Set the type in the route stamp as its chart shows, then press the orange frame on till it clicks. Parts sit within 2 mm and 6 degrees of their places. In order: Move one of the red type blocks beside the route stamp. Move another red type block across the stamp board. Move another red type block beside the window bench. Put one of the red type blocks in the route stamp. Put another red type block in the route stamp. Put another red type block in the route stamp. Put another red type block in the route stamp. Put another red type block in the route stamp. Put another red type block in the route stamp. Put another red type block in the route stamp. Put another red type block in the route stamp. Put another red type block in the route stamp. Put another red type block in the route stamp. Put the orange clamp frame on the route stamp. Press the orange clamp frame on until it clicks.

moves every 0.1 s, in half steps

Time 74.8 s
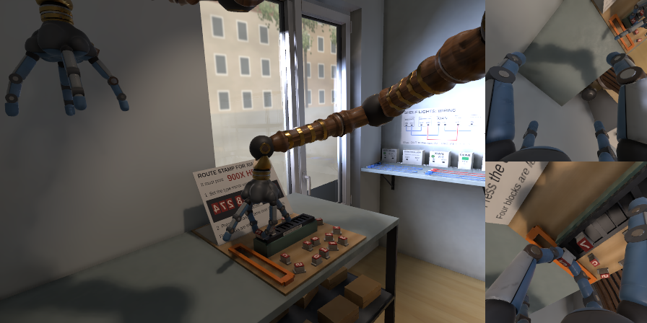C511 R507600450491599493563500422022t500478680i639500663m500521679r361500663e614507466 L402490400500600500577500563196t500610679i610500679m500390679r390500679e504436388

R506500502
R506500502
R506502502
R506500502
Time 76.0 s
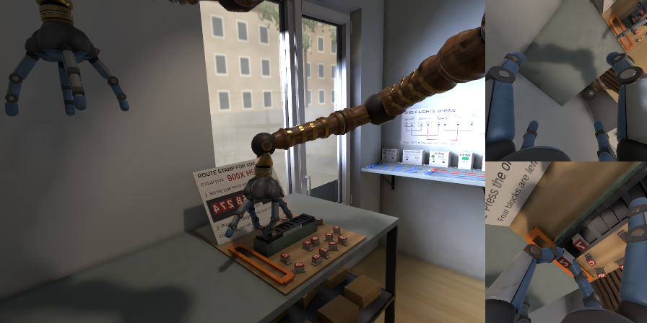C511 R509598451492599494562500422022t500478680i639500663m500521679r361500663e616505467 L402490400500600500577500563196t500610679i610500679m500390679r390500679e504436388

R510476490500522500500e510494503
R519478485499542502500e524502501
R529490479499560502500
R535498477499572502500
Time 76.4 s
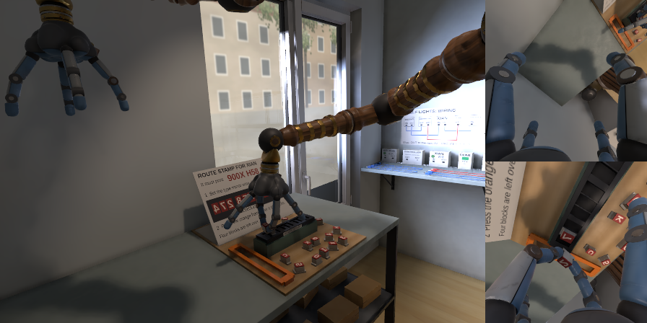C511 R514594448488599497531500405022t500478680i639500663m500521679r361500663e622506467 L402490400500600500577500563196t500610679i610500679m500390679r390500679e504437388

R538504476499578504500
R537514481499580504500
R537522485500580503500
R533528490502578501500
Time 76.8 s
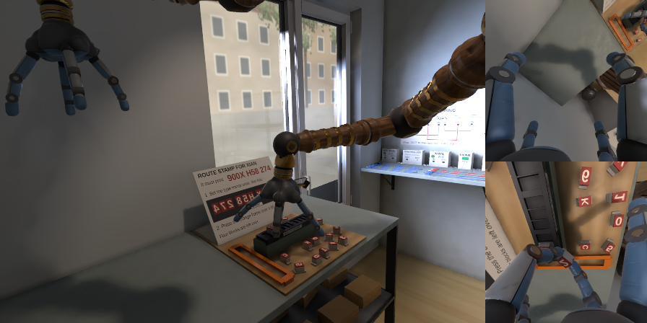C511 R522598445485599504471500404022t500478680i639500663m500521679r361500663e633518462 L402490400500600500577500563196t500610679i610500679m500390679r390500679e504437387

R530532490502578501500
R528538494503580502500
R526542495503578502500
R522546494503572502500
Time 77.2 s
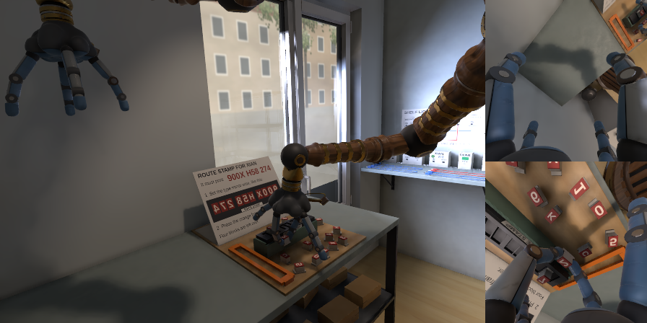C511 R528607445488598513422499437022t500478680i639500663m500521679r361500663e639533453 L402490400500600500577500563196t500610679i610500679m500390679r390500679e504437387

R518546496504562501500e496554462
R511540496503540500500
R506532495501518498500m500498499
R502516494t500501500m500499500
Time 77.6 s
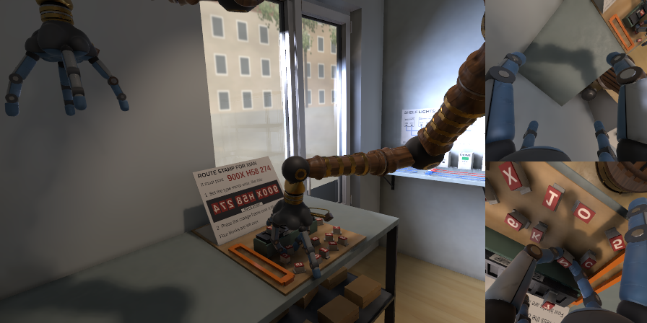C511 R530615444492598517409500459023t500478680i639500663m500521679r361500663e639542446 L402490400500600500577500563196t500610679i610500679m500390679r390500679e504437387

Rt500499500m500501500
R501498498t500498500m500501500
Rt500498500m500502500
Rt500497500m500503500
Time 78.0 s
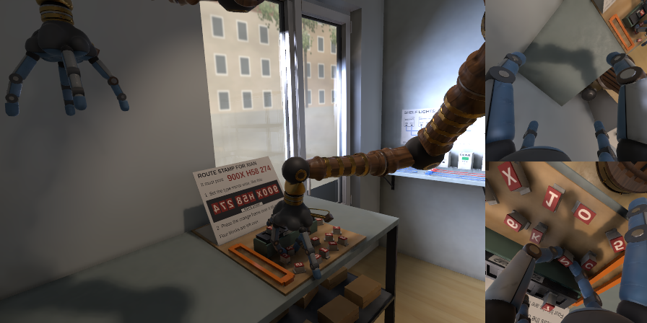C511 R530615445492598517409500459027t500476680i639500663m500523680r361500663e639542446 L402490400500600500577500563196t500610679i610500679m500390679r390500679e504437388

Ri502500499m500504500r498500499
Rt500499499i504500497m500502499r496500497
Ri504500496r495500496
Ri504500497
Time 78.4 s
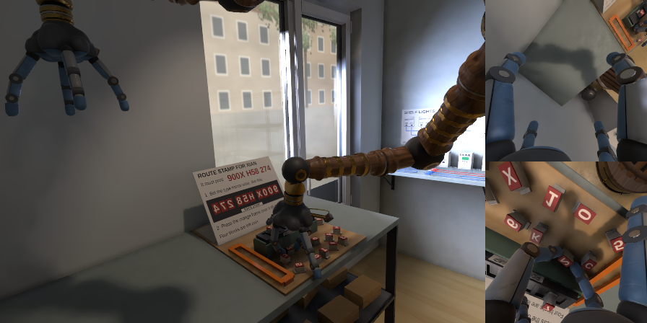C511 R530615445492598517409500459030t500475679i642500662m500525679r357500660e639542446 L402490400500600500577500563196t500610679i610500679m500390679r390500679e504437387

R500496497t500498500i504500496m500503500r497500497
R500480497
R498462499498500499500
R498458503489500494500
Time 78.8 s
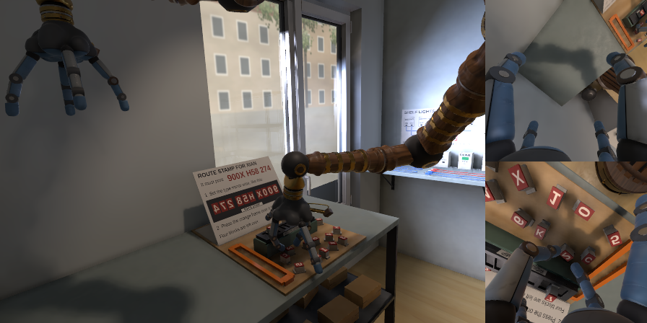C511 R530610445493599516409500459035t500473679i646500658m500528679r355500658e639541447 L402490400500600500577500563196t500610679i610500679m500390679r390500679e504437387

R498466503477500490500
R495484504476502489500
R496500502482502491500
R498504499491500495500
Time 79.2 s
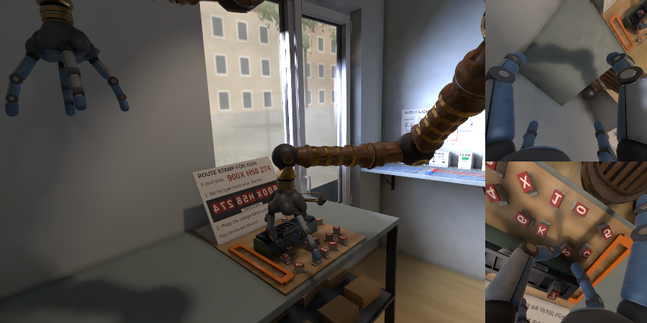C511 R530608446500600501408500460035t500473679i646500657m500528679r354500657e634539449 L402490400500600500577500563196t500610679i610500679m500390679r390500679e504437388

hold
hold
R500498497
R498498499500500500500
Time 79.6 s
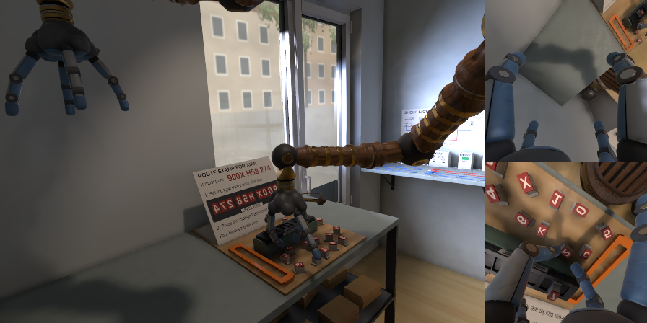C511 R530608445500600500408500460035t500473679i646500657m500528679r354500657e634539449 L402490400500600500577500563196t500610679i610500679m500390679r390500679e504437388

R500508497
R504522495
R505528494t500502499i499500501m500498499r501500501
R502526497i497500503r503500503
